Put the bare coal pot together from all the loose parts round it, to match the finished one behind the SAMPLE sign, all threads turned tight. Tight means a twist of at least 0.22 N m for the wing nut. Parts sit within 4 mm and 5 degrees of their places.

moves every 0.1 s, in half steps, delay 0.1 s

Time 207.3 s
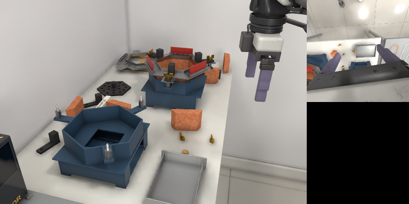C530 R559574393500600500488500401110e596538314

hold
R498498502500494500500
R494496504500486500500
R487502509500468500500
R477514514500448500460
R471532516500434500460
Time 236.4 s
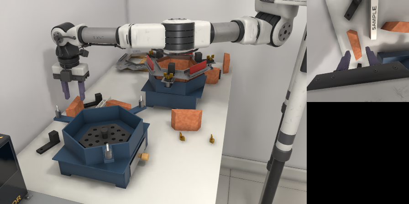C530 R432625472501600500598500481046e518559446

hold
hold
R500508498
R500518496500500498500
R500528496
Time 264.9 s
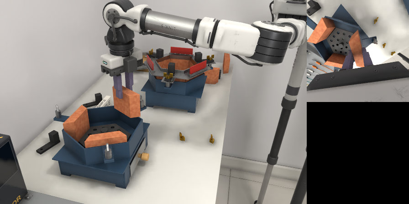C530 R480600432500600500573499568026e566552408

R500510500
R500510500
R500510500
R500508500
R502508500
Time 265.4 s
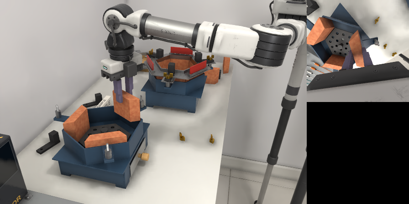C530 R480604432501600500573499568026e566554408

R502510500
R500510500
R500510500
R502510502
R502510502
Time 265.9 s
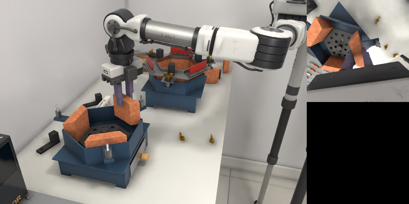C530 R480607433500600500573499568026e567555408

R500508500
R500508500
R500510500
R502510502
R502508502
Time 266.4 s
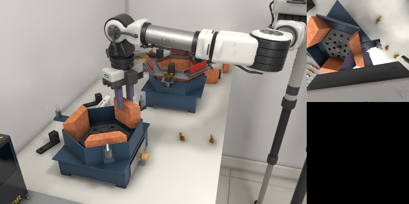C530 R481610433501600500573499568026e567557407

R502508500
R500510500
R500510500
R500510500
R500510500
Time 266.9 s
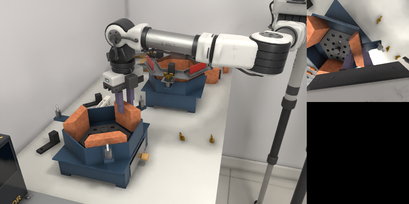C530 R481613433500600500573499568026e567558407

R500510500
R500510500
R500508500
R500508500
hold
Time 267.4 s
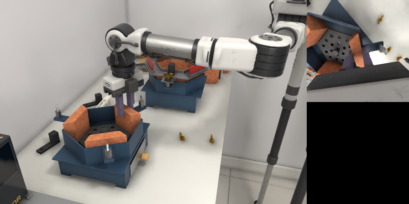C530 R481616433500600500573499568026e567560407

hold
R500498500
hold
hold
hold
R500500500500500500510
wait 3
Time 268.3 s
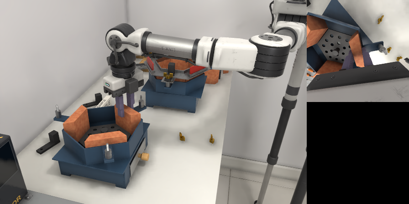C530 R481616433500600500573499568026e567560407

hold
hold
R500496500
R500482500
R502460504500500500510
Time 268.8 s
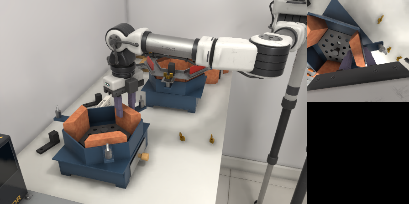C530 R481615433500600500573499568036e567560407

R505430514
R510416529500498500500
R520424555500494500500
R532448580500490500500
R543474599500486500500
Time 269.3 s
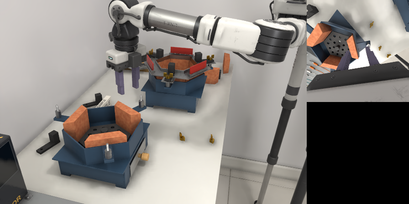C530 R483599439500600500572500570046e567551408

R552490609500484500500
R556498614500484498500
R558500614502484498500
R560502614502484500500
R564502612502486500500
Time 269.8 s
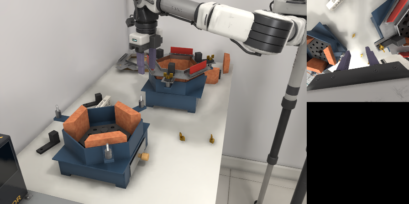C530 R498595469500600500560500580046e566546410

R566500612500486500500e470490524
R568500611500484500500
R570500609502484498500
R574500605502484498500
R576500605502484500500
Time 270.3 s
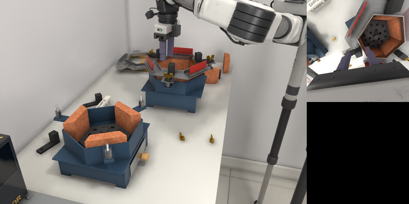C530 R516595498500600500549500587046e558542417

R577500603500484500500
R579500603502484500500
R581502601502484498500
R583506596502484498500e445496578
R583516592500486500500e438516589
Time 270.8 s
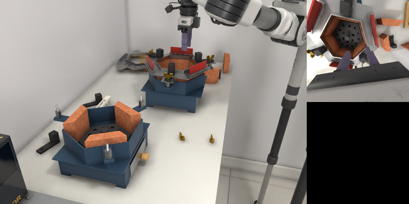C530 R537596524500600500535500594046e547534432

R580532587500486500500e444512592
R576550581502486500500e455502595
R569570571502488500500e460508593
R560584560502490500500
R549596547500492500500
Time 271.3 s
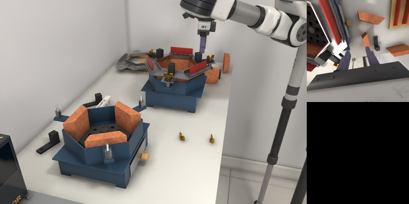C530 R557608545500600500524500597046e533536457

R536592534500494500500
R523572520502496500500
R515546511
R506522504
hold
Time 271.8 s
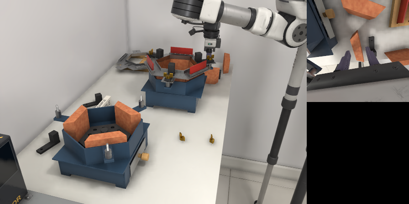C530 R565626551500600500520500598046e528543473

hold
R500508498
R502516494500498498500
R502524494
R500528496
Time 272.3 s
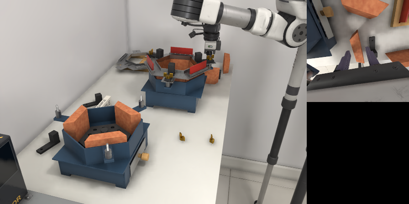C530 R565629551501600500519500598046e527544473

R500526498
R500518500
hold
hold
hold
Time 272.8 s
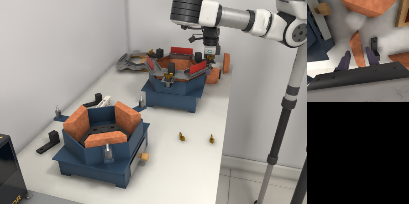C530 R565634550501600500519500598046e527547473

R500500500500500500460
R500500500500500500460
R500500500500500500460
hold
R500500500500500500460
R500500500500500500473
hold
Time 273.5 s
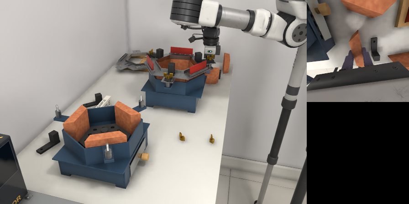C530 R565634550501600500519500598026e527547473

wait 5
R498482498500502500500
R494456496
R487420491500504500500
R481394483500508500500e521454452
R476378478500510500500e526452442
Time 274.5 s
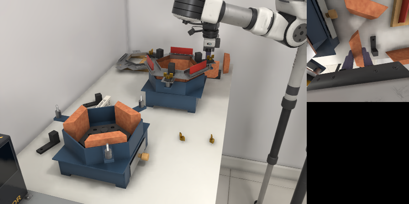C530 R563622549501600500522500598026e528542470

R472372474500512500500e530454440
R470370470500512500500e526474444
R468376466500514500500e516504449
R459392455500518500500e516512445
R446412442500524500500e526504436
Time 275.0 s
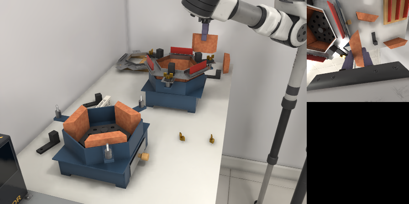C530 R555590541500600501533499594026e535535455

R431442425500530500500e535508421
R421470409498534500500e536528415
R415490400498538500500e544532409
R414500394500540500500e560510412
R418504389500540500500e568498417
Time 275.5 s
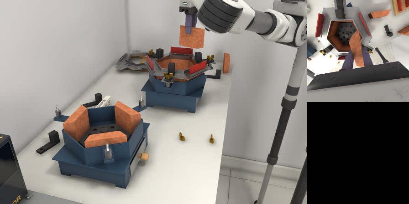C530 R536580520500600500559499581026e543540434

R420504387500540502500e569498427
R424504387500542502500e568492439
R426504385500542500500e560498448
R430504383500540500500e553506456
R433506380500540500500e549504462
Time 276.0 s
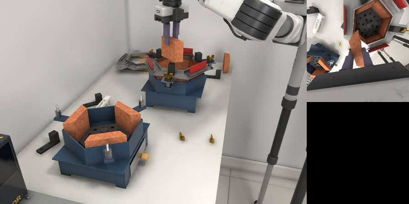C530 R516581490501600501585499553026e560540416

R437508378498540502500e544510467
R441508378498542502500e540504473
R443510376500542502500e535500480
R445510374500540500500e529506482
R451510373500540500500
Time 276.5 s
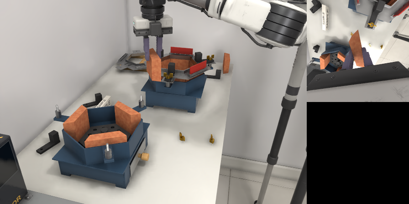C530 R500584459500600501598499519026e572541408

R453512373498540500500
R457514375498540502500e512496495
R461516374498538502500e508492497
R468520384500534502500e500506498
R475532402500530500500
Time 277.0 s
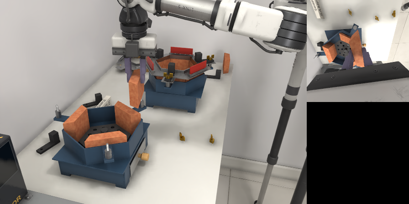C530 R489588426500600501599500484026e575543405

R485536433498520500500
R493530464498512500500
R497516486
hold
hold
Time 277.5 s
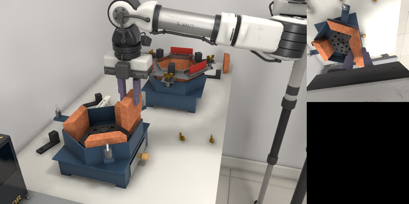C530 R486595413501600501596500471026e575548404

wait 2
R500498500
hold
R502500496
R502504496502502498500
R502506496
R500508500
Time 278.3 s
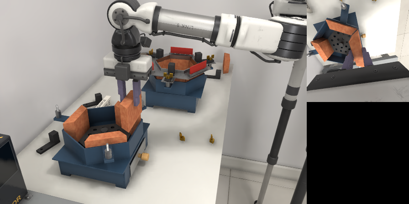C530 R486596412502600501595499470026e575548404

R500510500
R498510500
R498510500
R498510500
R500510500
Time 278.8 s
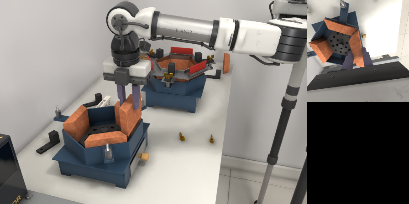C530 R486599413502600501595499470026e574550404

R500510502
R500510502
R500508500
R500508500
R500508500
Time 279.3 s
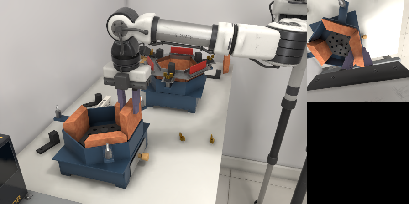C530 R485602413502600501595499470026e574551404

R500510500
R502512498
R504514498
R504510498
R504510500
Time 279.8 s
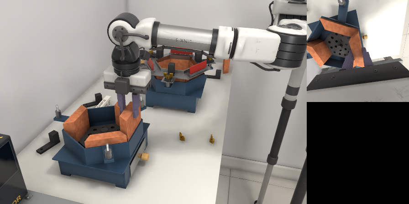C530 R485605413501600502596500470026e575553403

R504512498
R504512498
R504510498
R506510498
R506512500
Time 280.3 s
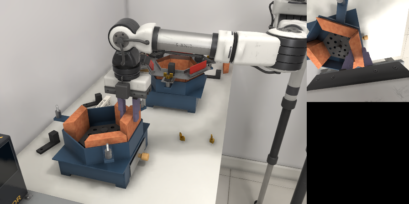C530 R485608413500600502596500471026e575555403

R506512500
R506512498
R506510498
R506512498
R502496500500500500500
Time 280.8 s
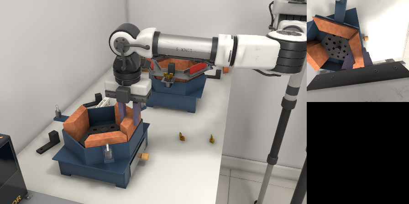C530 R485611413500600502596500471026e575556403

R504492498500500498500
hold
hold
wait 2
R504492500
R502488500500500500500
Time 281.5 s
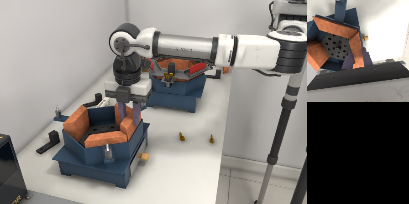C530 R485610413500600502596501471026e575556403

R500488500
hold
hold
hold
hold
hold
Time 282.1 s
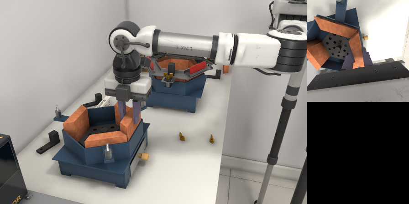C530 R485609413500600502596501471026e575555403

R504498500500502498500
R504498500498502496500
R506502500
R506508500
R506512498
R504512498
R504512498
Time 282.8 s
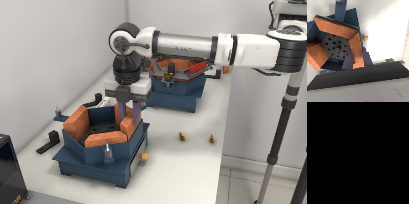C530 R485610413501600502596500471026e575556403

R504512498
R504512498
R506512498
R506512498
R506510498
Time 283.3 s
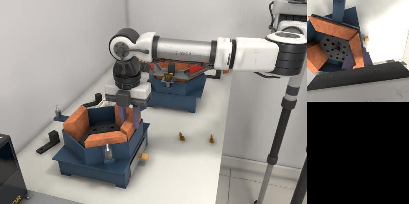C530 R485614413501600502596500471026e575557403

R504506498
hold
hold
R500498500500500500500
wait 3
R500498500500500500510
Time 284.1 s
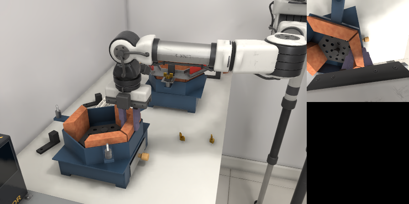C530 R485615413501600502596500471026e575558403

hold
hold
hold
hold
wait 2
R502494500500502498500
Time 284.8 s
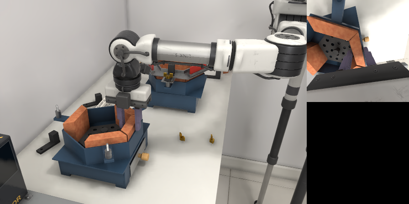C530 R485615413501600502596500471036e575558403

R504480498
R504458498
R502436498
R502422502
R500418502
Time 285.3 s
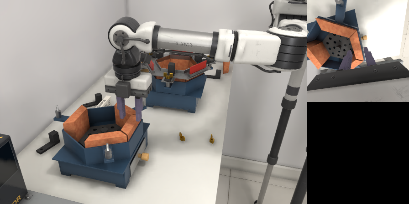C530 R486607412502600502595499470036e575554403

R500432500
R500450500
R500472500
R500488500
hold
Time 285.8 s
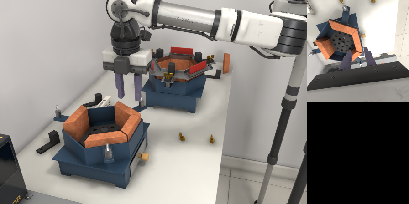C530 R486591412502600502595499470036e574546405

hold
B501501499
B508506493
B519515483
B531524472
B540530465
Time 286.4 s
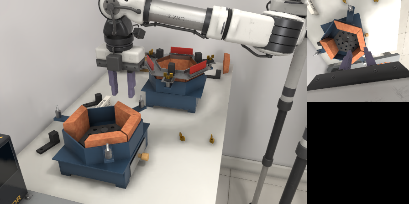C530 R479590415501600502594499467036e569546405

B544533462
B542532463
B536527468
B526520477
B513510488
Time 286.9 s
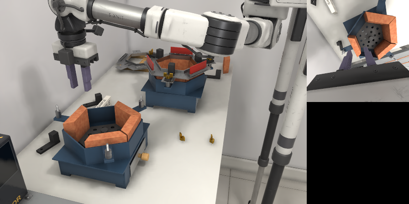C530 R449591428502600502589499455036e537546407

hold
hold
hold
hold
hold
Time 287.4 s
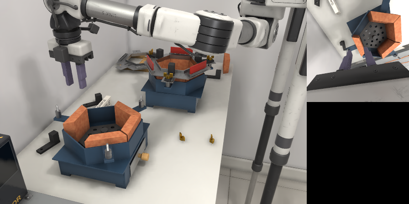C530 R447591430502600502589499454036e533546407

hold
R509500519500500500510
R521502541500502500500
R537502570500504500500
R553502593500504500500
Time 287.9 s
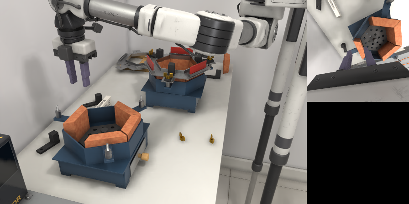C530 R449591434502600501589499454036e533546407

R564504610500504500500
R568504615500506500500
R570504617500506500500
R571504619500506500500
R573504619502506500500
